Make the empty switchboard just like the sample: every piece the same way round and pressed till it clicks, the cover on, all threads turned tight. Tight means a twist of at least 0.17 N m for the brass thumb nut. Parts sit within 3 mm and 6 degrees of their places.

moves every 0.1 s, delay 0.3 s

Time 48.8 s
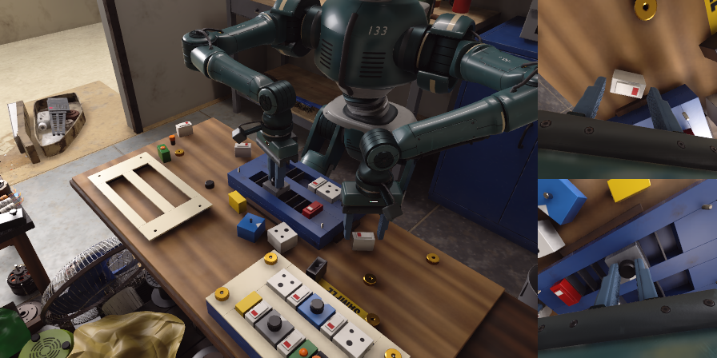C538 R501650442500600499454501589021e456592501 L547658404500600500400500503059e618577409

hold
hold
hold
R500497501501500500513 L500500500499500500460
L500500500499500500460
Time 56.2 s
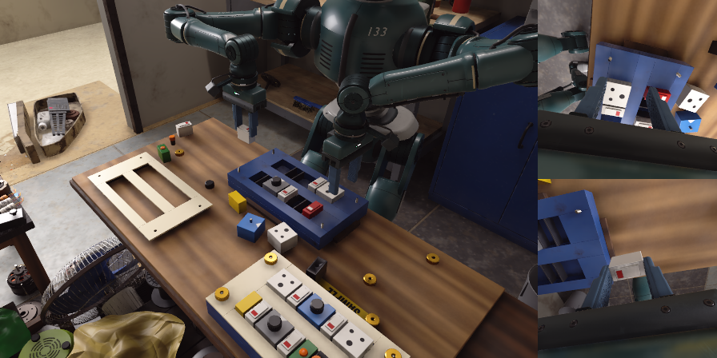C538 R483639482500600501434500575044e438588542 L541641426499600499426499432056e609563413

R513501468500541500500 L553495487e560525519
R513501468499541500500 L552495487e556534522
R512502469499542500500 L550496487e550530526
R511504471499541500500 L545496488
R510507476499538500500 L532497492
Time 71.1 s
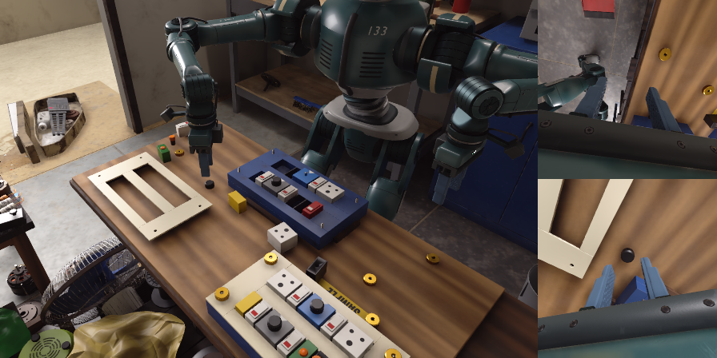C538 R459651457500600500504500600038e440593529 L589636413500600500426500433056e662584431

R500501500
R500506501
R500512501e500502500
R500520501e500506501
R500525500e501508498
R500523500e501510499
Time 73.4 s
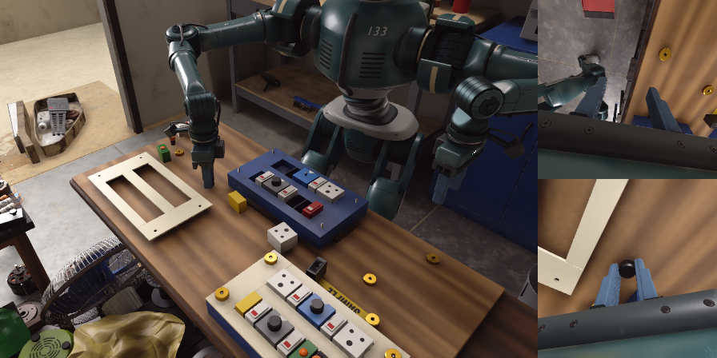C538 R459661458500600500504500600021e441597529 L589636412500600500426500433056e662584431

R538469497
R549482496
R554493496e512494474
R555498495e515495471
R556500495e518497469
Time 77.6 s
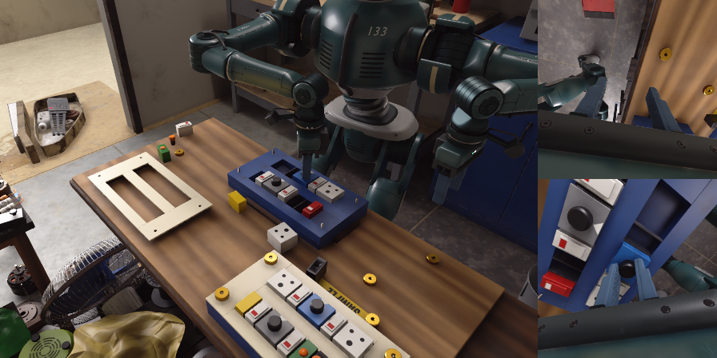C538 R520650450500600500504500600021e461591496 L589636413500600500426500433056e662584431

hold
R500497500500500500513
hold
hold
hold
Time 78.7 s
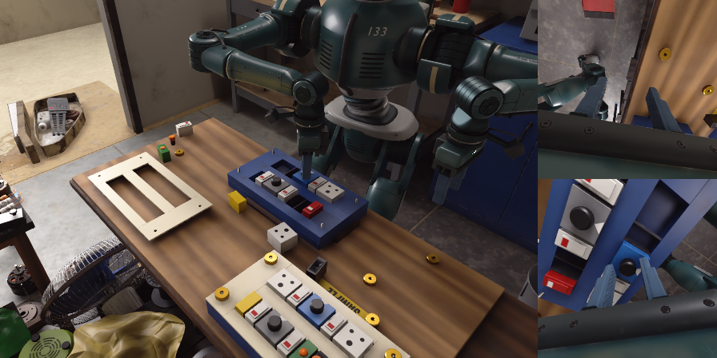C538 R520648450500600500504500600034e461590496 L589636412500600500426500433056e662584431

R451498481500477500500
R449500481500474501500
R450502482500473501500
R454505483500475501500
R461509486500480501500
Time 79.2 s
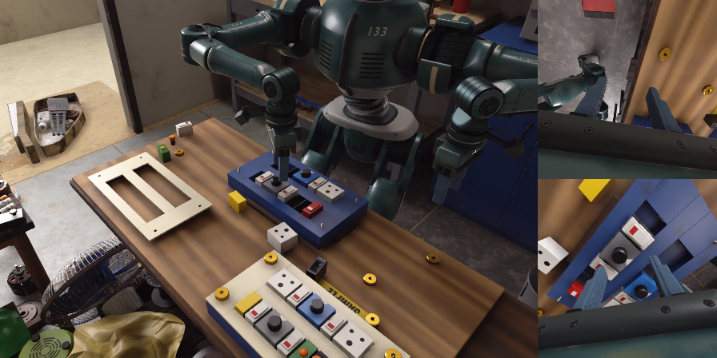C538 R501644444501600500479500598059e455589503 L589636413500600500426500433056e662584431

R475511491500487500500
R489511496500494500500
R498507499499498501500
hold
R500500500500500500500
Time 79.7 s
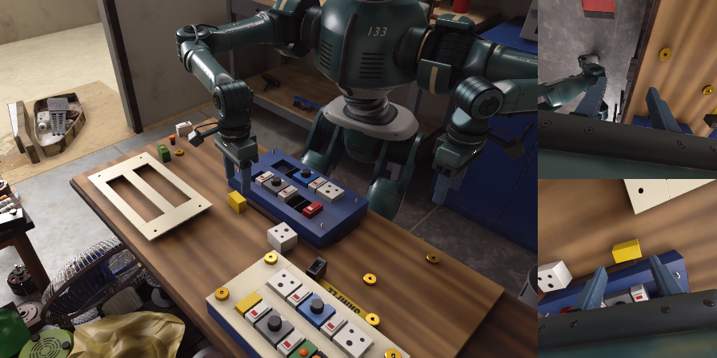C538 R479647437501600500443500582059e452591506 L589636412500600500426500433056e662584431

hold
hold
hold
hold
R501500500
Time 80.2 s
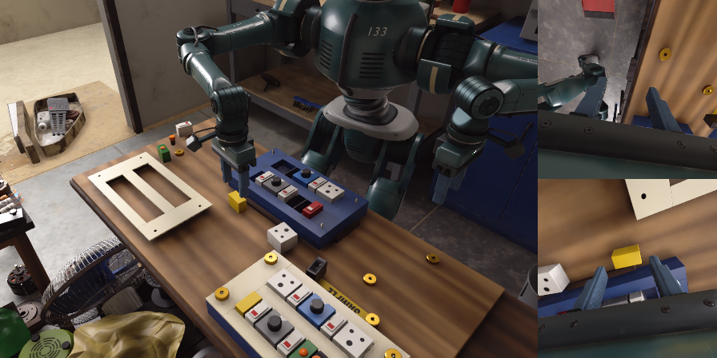C538 R478649437500600500442500581059e452592506 L589636412500600500426500433056e662584431

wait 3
R501504500500499500500
R501509500
R500516500
R500519500
R501516500
R500511499
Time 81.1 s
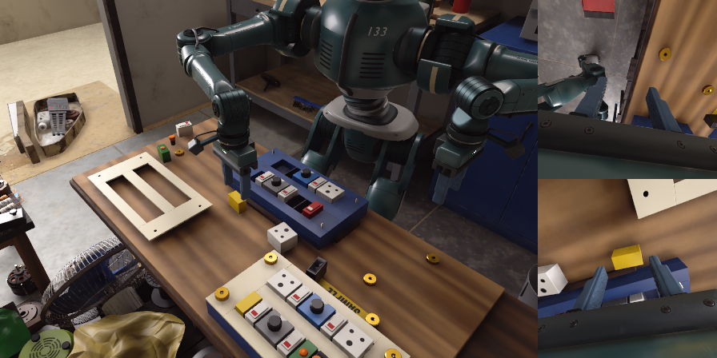C538 R478652437500600500441500581059e452593506 L589636412500600500426500433056e662584431

R500506500
hold
hold
hold
R500500500500500500460
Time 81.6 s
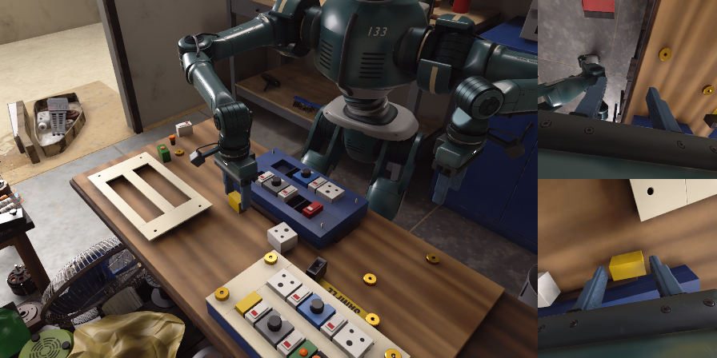C538 R479658437500600500441500581059e452596506 L589636412500600500426500433056e662584431

R500500500500500500460
R500500500500500500460
R500500500500500500460
R500500500500500500490
R500500500500500500490
R500496500500500500490
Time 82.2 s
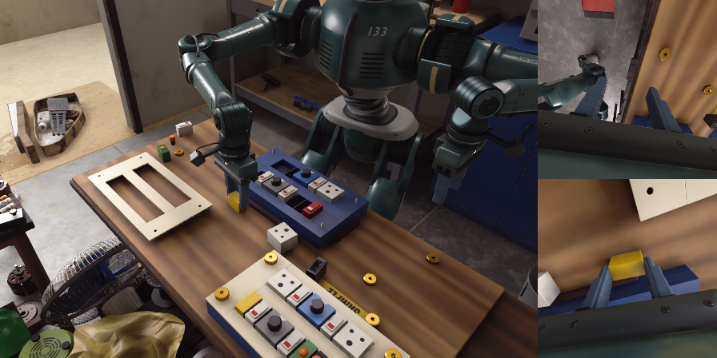C538 R479658437500600500441500581044e452596506 L589636412500600500426500433056e662584431

R500491500
R500486500500503500500
R500482500500508500500
R501477501500517500500
R502474504500528500500
R505474508500534500500
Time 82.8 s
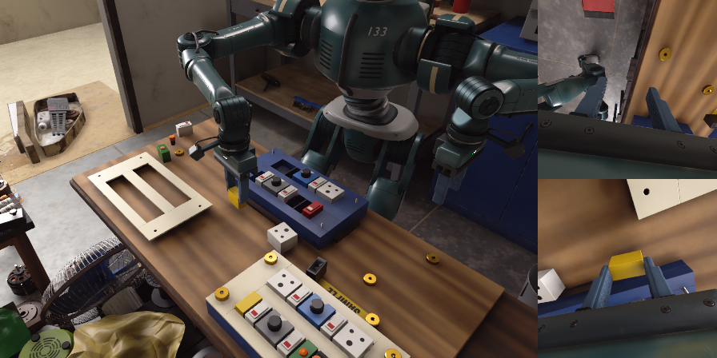C538 R479654437500600500444500583044e452594506 L589636412500600500426500433056e662584431

R508475512500536499500e496483506
R511480518500537499500e494486509
R514488523500538500500
R515497524500538500500
R515502523501538499500
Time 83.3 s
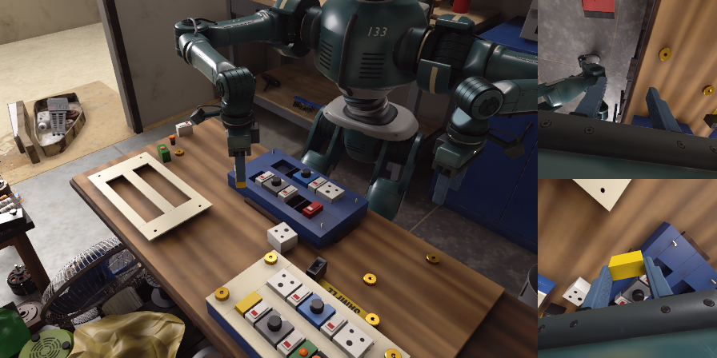C538 R481640441500600500498500600044e451587508 L589636412500600500426500433056e662584431

R512506520501535499500
R510509515500531499500
R506510509500522500500
R502510504500511500500
R501507501500504500500
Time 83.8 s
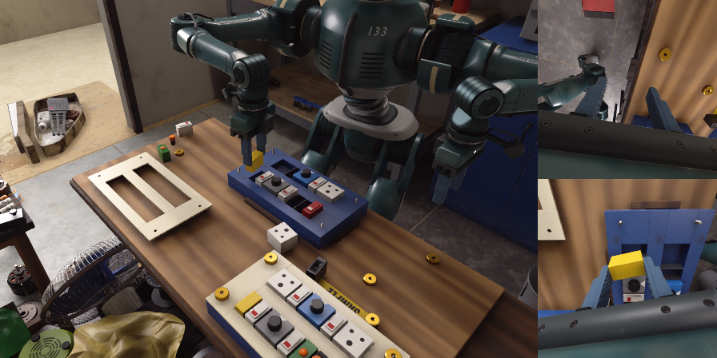C538 R489640453500600500562500579044e447586514 L589636413500600500426500433056e662584431

hold
hold
hold
R500504500
R500509500
R500510500
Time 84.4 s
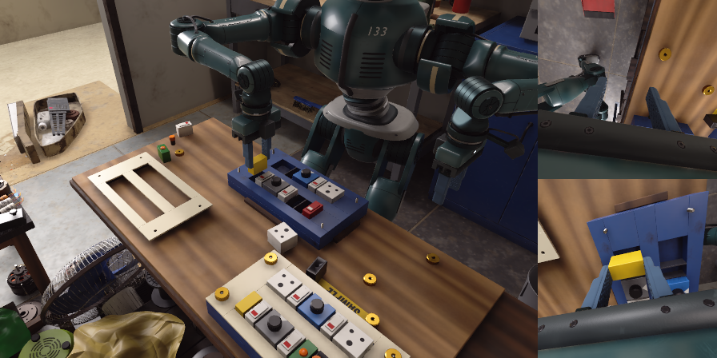C538 R491643454500600500574500568044e447588514 L589636412500600500426500433056e662584431

R500509500
R500508500
R500506500
R500506499
R500506500
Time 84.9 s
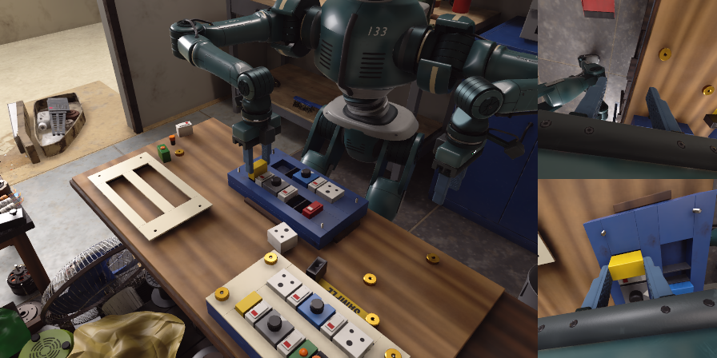C538 R491648454500600500573500568044e447590514 L589636412500600500426500433056e662584431

hold
hold
R500506500
R500510500
R500512500
R500513500
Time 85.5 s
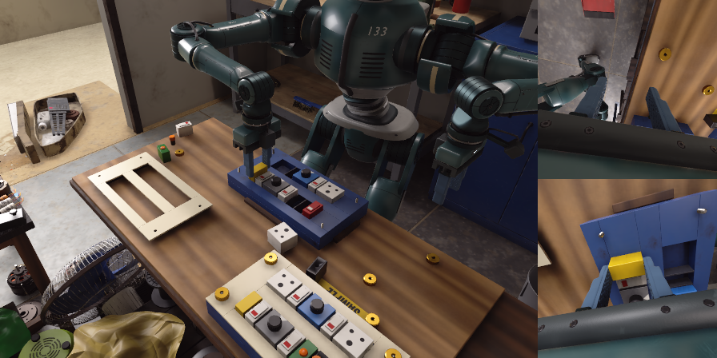C538 R491650454500600500573500568044e447591514 L589636413500600500426500433056e662584431

R500515500
R500518500
R500515500
R500514500
R500507500
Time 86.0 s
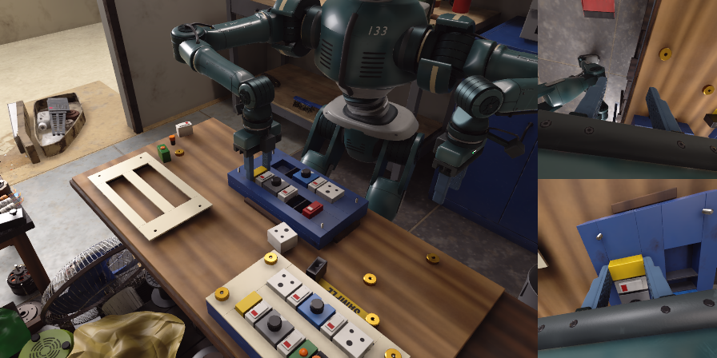C538 R491653454499600500573501568044e447593514 L589636413500600499426499433056e662584431

R500500500
R500499500
hold
hold
hold
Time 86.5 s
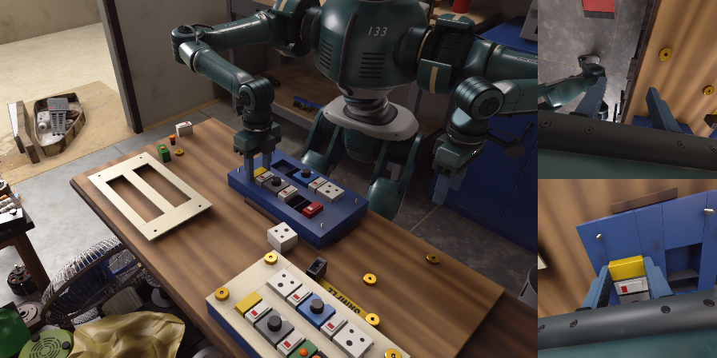C538 R491653454499600500573500568044e447593514 L589636413500600500426500433056e662584431

R500498500500500499512
hold
hold
hold
R500500500
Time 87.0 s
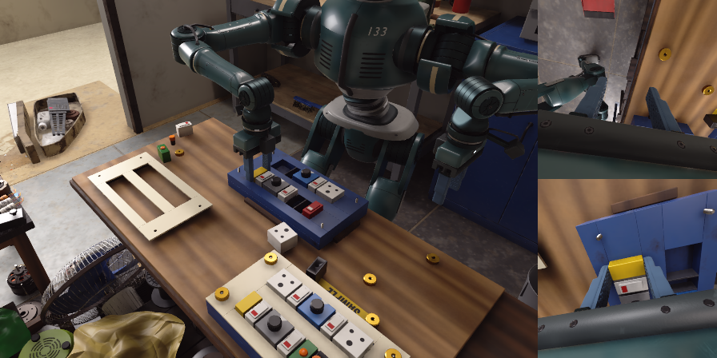C538 R491653454500600500573500568050e447593514 L589636412500600500426500433056e662584431

R500495500
R498488501500500500503
R488482506500496501500
R476480511500490501500
R464486517500482500500e485492531
R456493521500476500500e483494540
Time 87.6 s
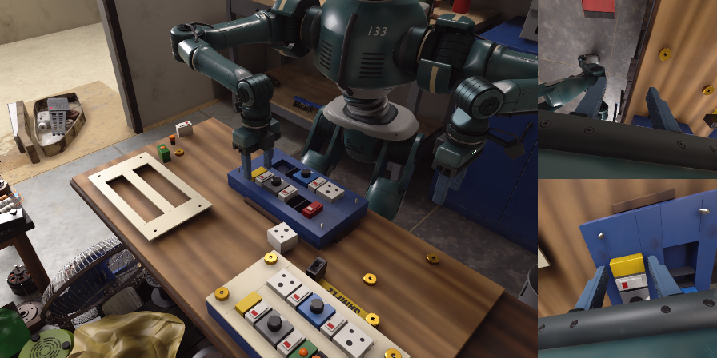C538 R490650454500600500574500568059e447591515 L589636412500600500426500433056e662584431

R453498523500473500500
R453500523500472500500
R453500523501471500500
R452500524501471501500
R453501523500472501500
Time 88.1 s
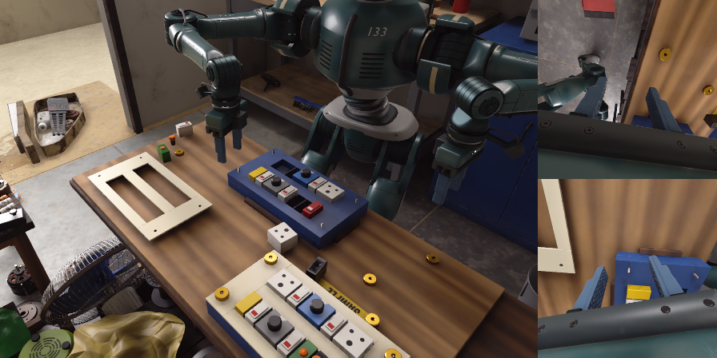C538 R471644465500600500545500589059e440588533 L589636413500600500426500433056e662585431

R452501523500471501500
R452501523500471501500
R454502523501472500500
R458505521501475500500e501500519
R464508517500479501500e501500514
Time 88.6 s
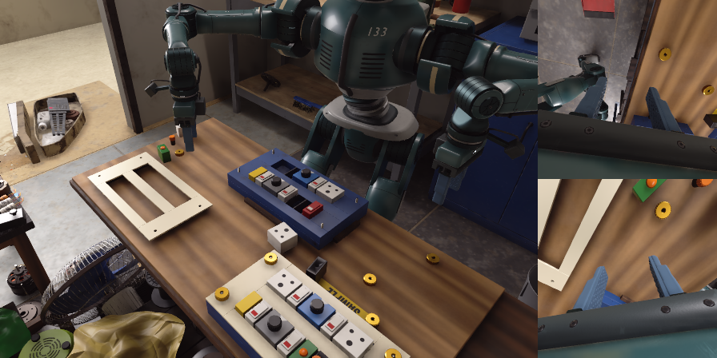C538 R445644479500600500492500600059e437589553 L589636412500600500426500433056e662585431

R477511510500486501500e501502508
R491511504500494500500e500503503
R498507501e500501501
hold
hold
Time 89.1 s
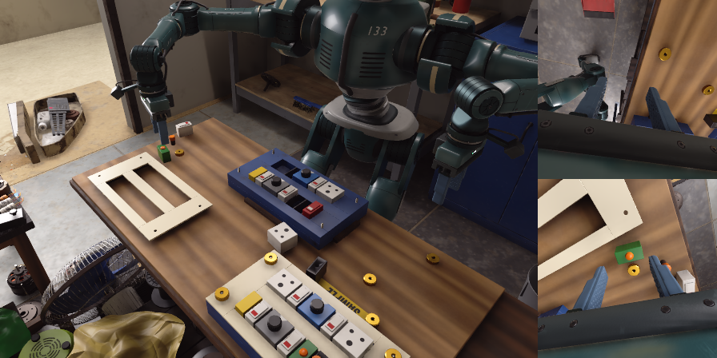C538 R425647489500600500452500588059e438590563 L589636413500600500426500433056e662584431

hold
R501504500500499500500
R502509500
R502515501
R501518500
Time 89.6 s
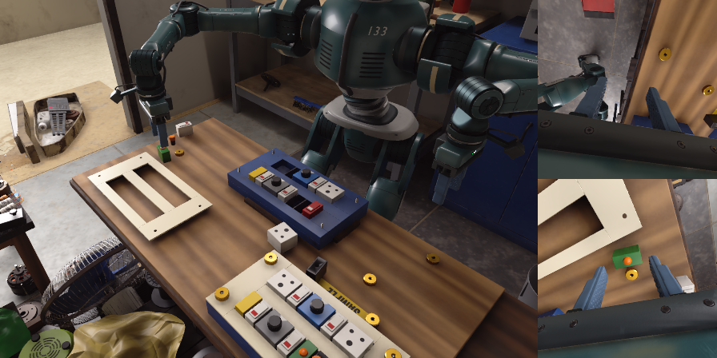C538 R424649490500600500451500587059e438591563 L589636412500600500426500433056e662584431

R500516500
R500511500
R500506500
hold
hold
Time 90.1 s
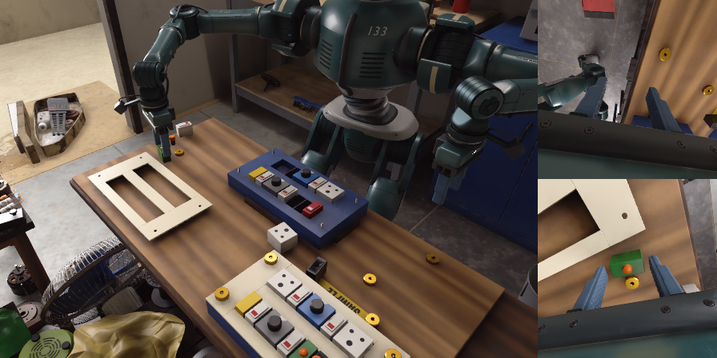C538 R425657490500600500451500587059e438593562 L589636412500600500426500433056e662584431

hold
R500499500500499500460
R500499500500499500460
R500500500500500500460
R500500500500501500460
R500500500500500500490
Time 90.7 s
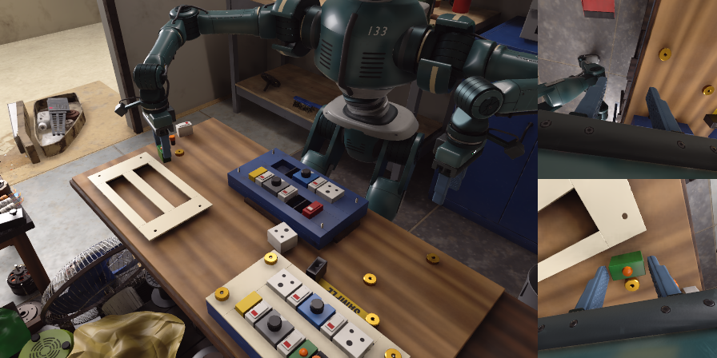C538 R425658490500600500450500587051e438593562 L589636412500600500426500433056e662584431

R500500500500500500490
R500497500500500500490
R500491500
R502480499500502500500
R505467497500505500500
R513462492500510500500
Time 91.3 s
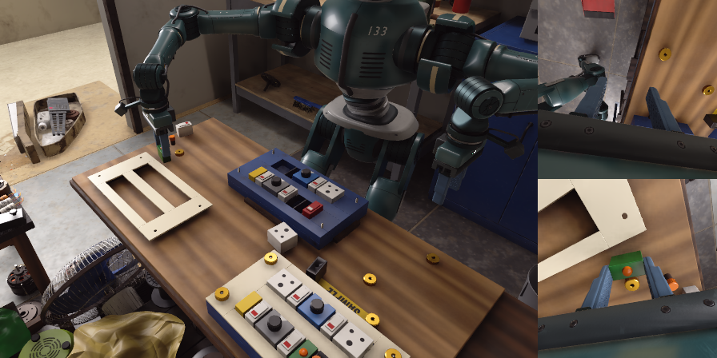C538 R425658490500600500450500587044e438593562 L589636412500600500426500433056e662584431

R526465484500515500500
R537474477500517500500
R542487474500518500500e500490471
R545496472500519499500
R546499471500519499500
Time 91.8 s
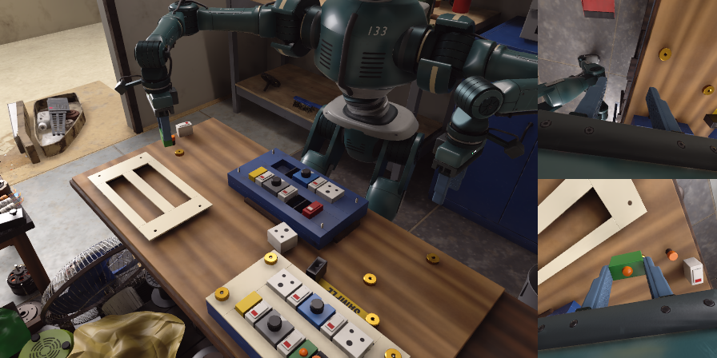C538 R431641486500600499464501593044e437589560 L589636413500600500426500433056e662584431

R546500471500519500500
R546501471500520500500
R546500471499520499500
R546500471499519499500
R546500472500519500500
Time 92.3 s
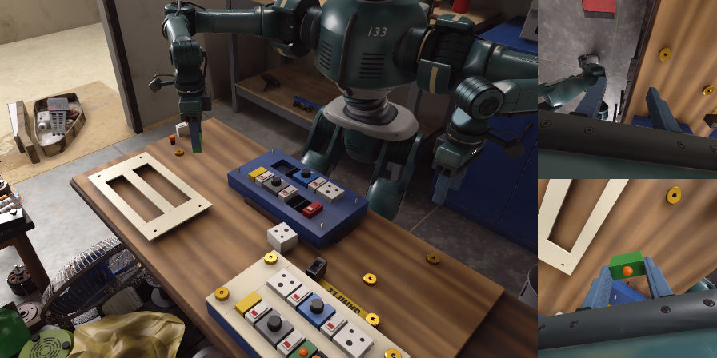C538 R455638469500600500498500600044e438586541 L589636413500600500426500433056e662584431

R546500471500519500500e520495457
R546500471499519500500e522495460
R545500471499519500500e525498461
R545500471500519499500e529499461
R546501471500519499500e533498462
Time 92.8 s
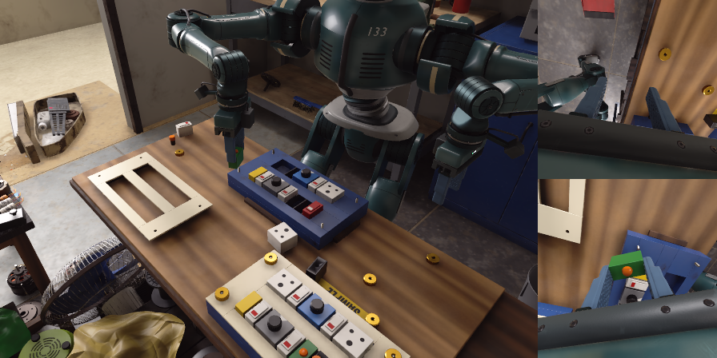C538 R480638452500600501534499594044e445585518 L589636412500600500426500433056e662584430

R544503473499518500500
R539507476499516500500
R528511483499512500500
R514512491499506500500
R505509497
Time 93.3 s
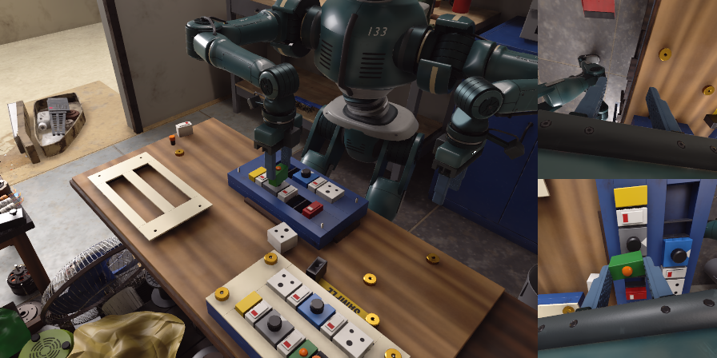C538 R505639435500600501565500576044e462584496 L589636412500600500426500433056e662584431

R501505499
hold
hold
hold
R499503501
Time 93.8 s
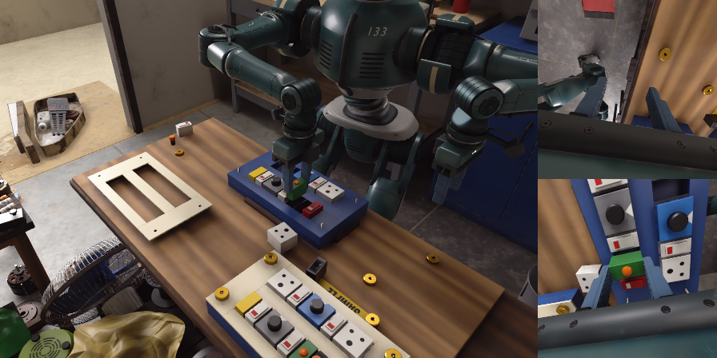C538 R513643430500600500574500568044e468586490 L589636413500600500426500433056e662584431

R499507501
R500509501
R500509500
R500508500
R500506500
R500506500
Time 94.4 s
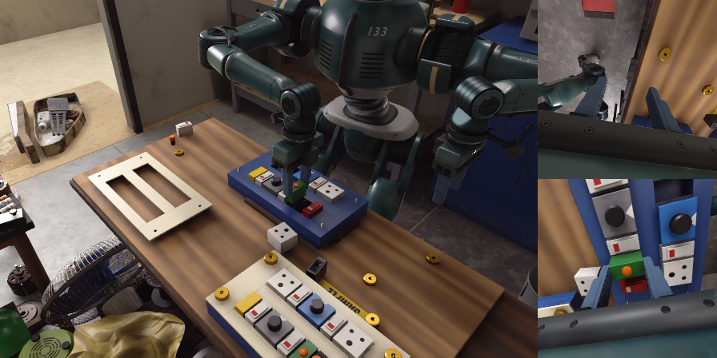C538 R512646431500600500573500568044e468587490 L589636412500600500426500433056e662584431

R500506500
hold
hold
hold
R500505501
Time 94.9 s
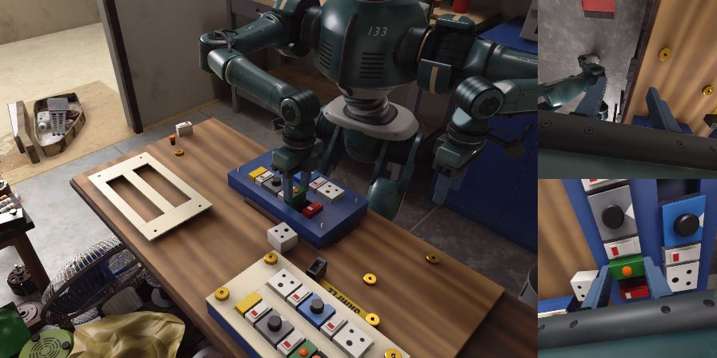C538 R513650430500600499573501568044e468589490 L589636412500600500426500433056e662584431

R500510501
R500512501
R500513501
R500515501
R500518501
hold
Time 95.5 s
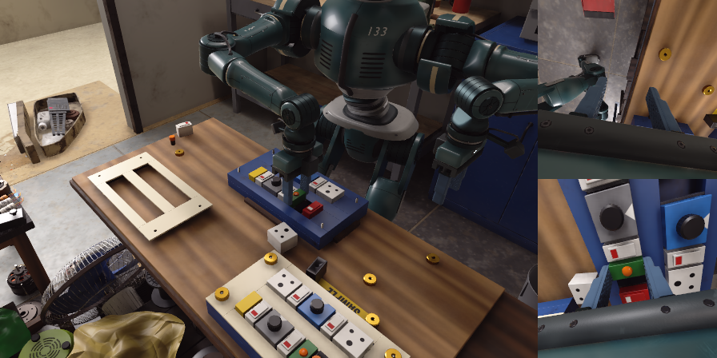C538 R513652430500600499573501568044e468590490 L589636413500600500426500433056e662584431

R500513501
R500507501
R500500501
R500498501
hold
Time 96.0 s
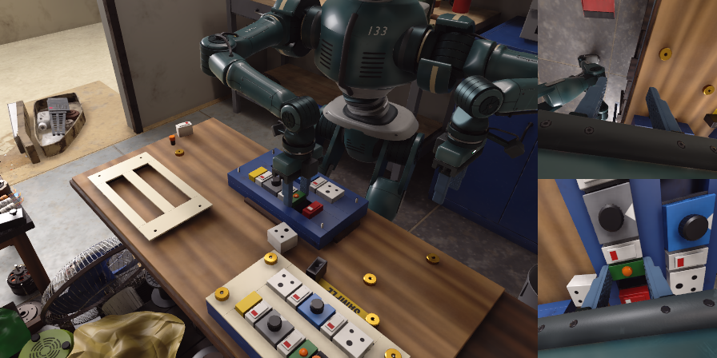C538 R513653430500600499573501568044e468591490 L589636413500600499426499433056e662584431

hold
hold
R500498501501500500512
hold
hold
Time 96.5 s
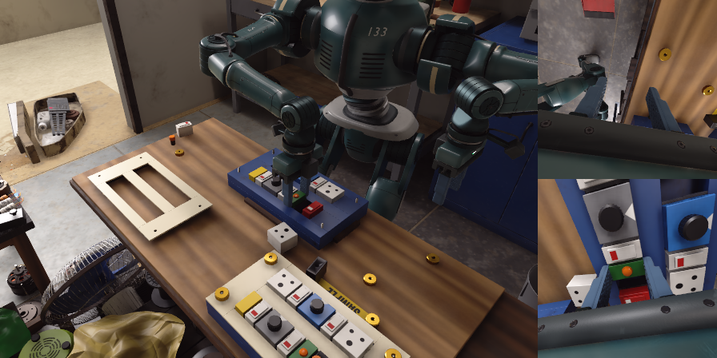C538 R513653430500600499573501568044e468591490 L589636412500600500426500432056e662584431

hold
R500499499
R500494500
R498488502500502500503
R492483509500507500500
R484481517500515500500
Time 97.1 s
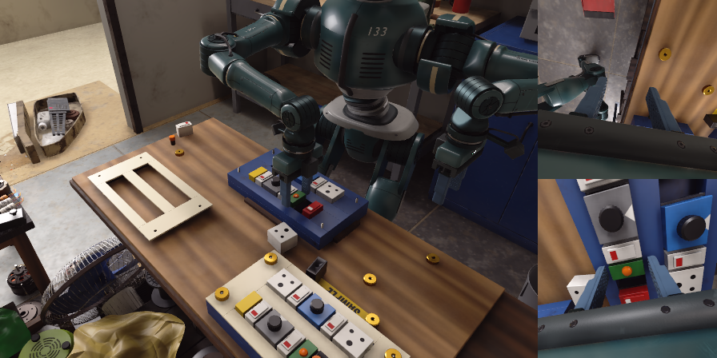C538 R513652430500600500573500568056e468591490 L589636412500600500426500433056e662584431

R476487526500525500500
R470494532500533499500
R467498535500537499500
R467499535500539500500
R468500534501539500500
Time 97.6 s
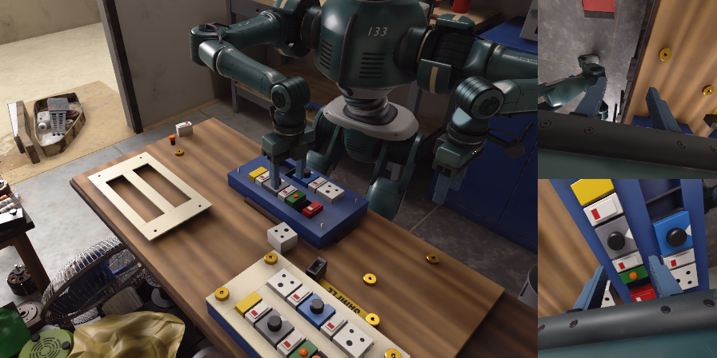C538 R506645438499600500587501549059e461586497 L589636412500600500426500433056e662584431

R467501535501539500500
R468501535500538500500
R467500535500539500500e482496543
R467500535501539500500
R468500535501539499500
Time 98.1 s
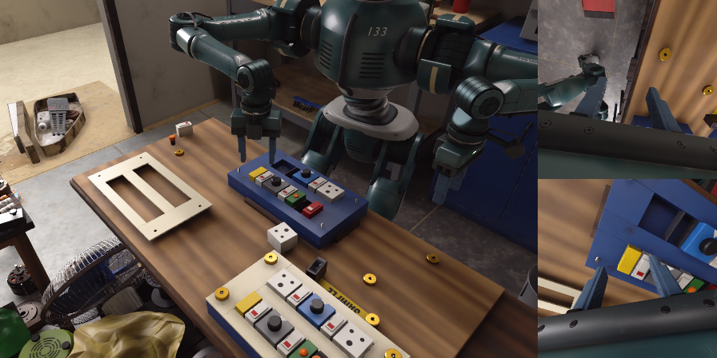C538 R489644458500600500598500479059e445586518 L589636412500600500426500433056e662584431

R468500535500538500500
R467500535500538500500
R467500534501538500500
R468500534501538500500
R468500535500539500500
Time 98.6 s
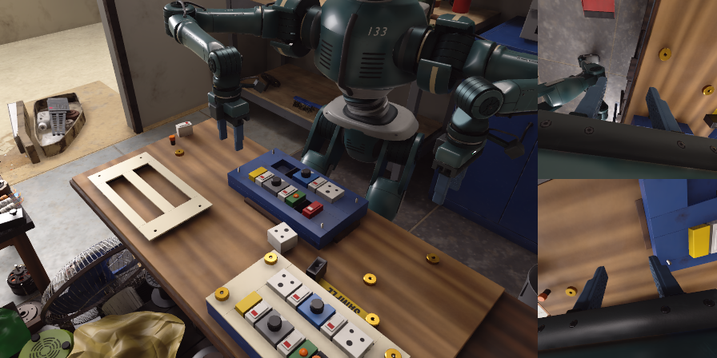C538 R471644478500600499557500418059e437585545 L589636412500600500426500433056e662584431

R467500535500539500500
R467500535501538500500
R467500535501538500500
R468501534500538500500
R468502534500538500500
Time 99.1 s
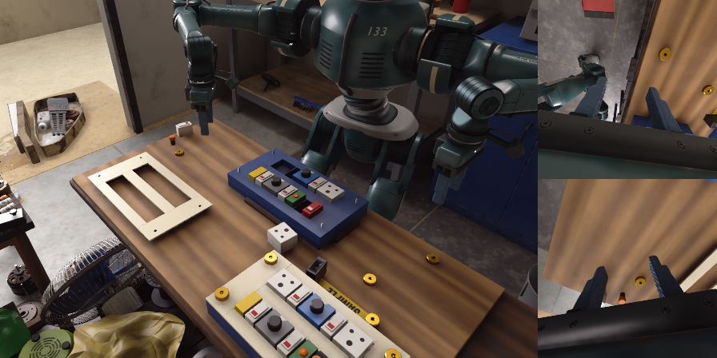C538 R454644498500600499486499401059e439588571 L589636413500600500426500433056e662584431

R472506530500534500500
R477509525500528500500
R486511516500517500500
R494511507501507500500
R498506502
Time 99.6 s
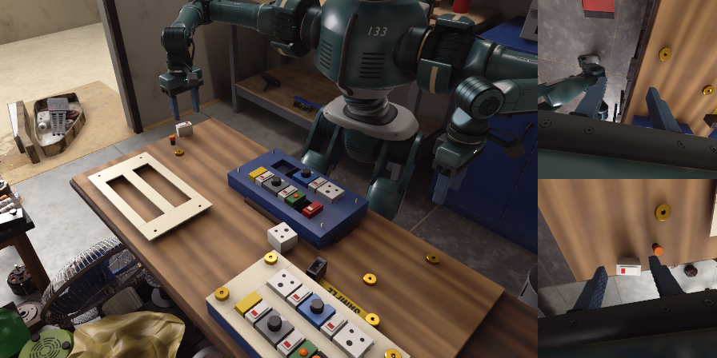C538 R438645517500600500425500434059e447590591 L589636413500600500426500433056e662584431

hold
R500500500500500500500
hold
R500501499
R501504499500502500500
R502509500500503500500
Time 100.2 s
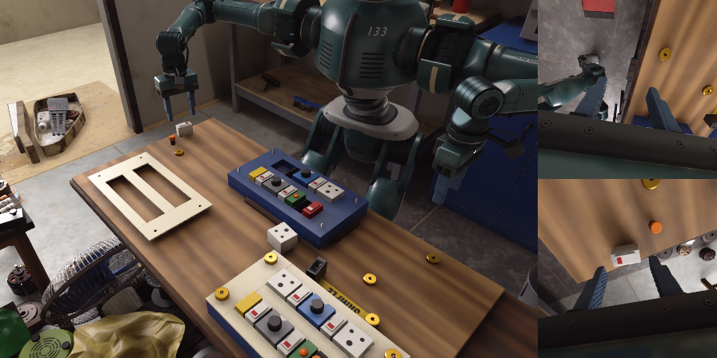C538 R434649522500600500415500448059e449591594 L589636413500600500426500433056e662584431

R502515500500502500500
R501519500
R500516500
R500511500
hold
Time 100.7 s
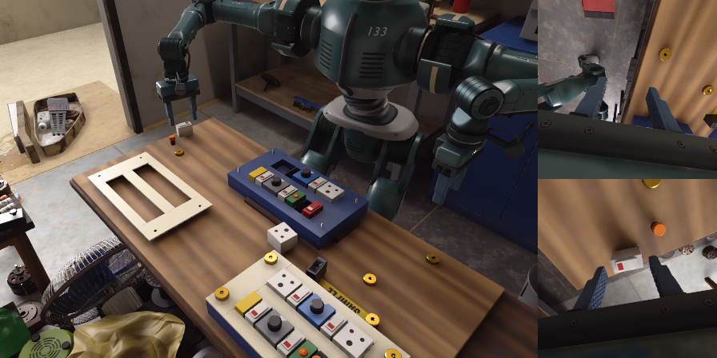C538 R434654522500600501413501451059e449591594 L589636413500600500426500433056e662584431

hold
R500500500
hold
R500500500499500500460
R500500500500500500460
R500500500500500500460
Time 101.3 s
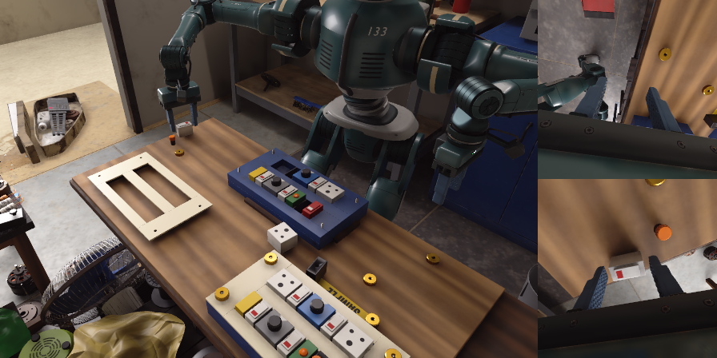C538 R434658522500600501413500451059e449591594 L589636412500600500426500433056e662584431

R500500500500500500460
R500499500500500500490
R500494500500500500490
R500487499500499500490
R502477498500493500500
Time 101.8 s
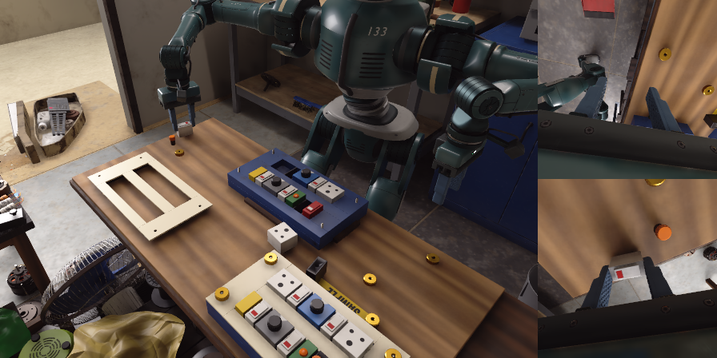C538 R434658522500600500413500451044e449591594 L589636412500600500426500433056e662584431

R505470497500485500500
R511467492500474500500
R519468486500466500500
R527476479500462500500
R532487476501462500500e488493475 Le500500501
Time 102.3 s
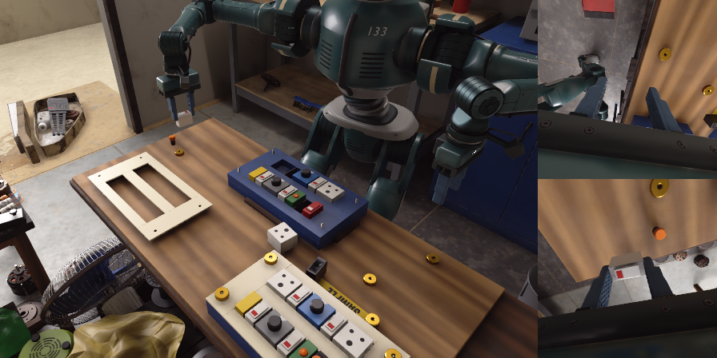C538 R436647521500600500422500437044e449591594 L589636413500600500426500433056e662584431

R534494474501462500500e487491471
R535498473500461500500e488491467
R535501473500461500500
R535500474499462500500
R536500473499462499500
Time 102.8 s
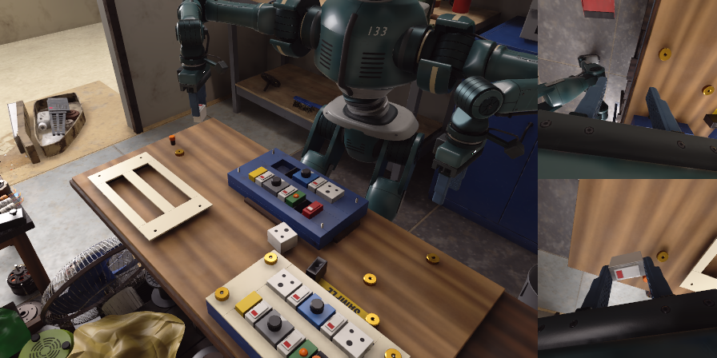C538 R452638508500600501485501401044e443588583 L589636413500600500426500433056e662584431

R536500473500461499500
R535500473500461500500
R534500474500462500500
R535500473500462500500e503493453
R535500473499462500500
